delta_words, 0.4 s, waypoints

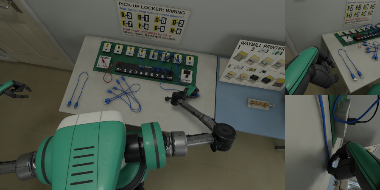R 360 1047 351, 76 62 -19, 25 -1 97, 0, tips 14 38 124, 17 62 126, 7 44 66, -10 41 59, -21 41 53. L -633 846 297, 60 79 -11, -25 5 -97, 9, tips 15 -29 124, 15 -64 126, 7 -43 74, -10 -40 66, -21 -39 59. Base. Camera 1061, 0 95 32, 100 0 0

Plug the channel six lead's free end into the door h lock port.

R left 5 up 58 away 7 tipaway 4 cw 2 tipleft 1 close 1t503513496i502483494m500501496r499501498l500501498 L right 0 open 1t500500500i501499500m500500500r500500500l501500500 B500500500
